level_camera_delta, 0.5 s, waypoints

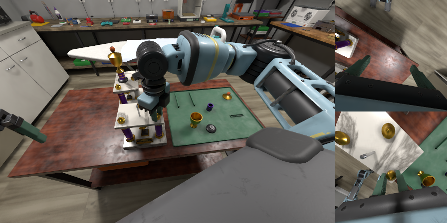R -40 332 267, 0 100 -1, 50 1 87, 26. L -386 266 112, 0 100 0, -90 0 -44, 110. Base. Head -26 49. Camera 513, 0 76 65, 100 0 0

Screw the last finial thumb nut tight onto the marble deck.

R500500501500626499492 L500500500 B500500500
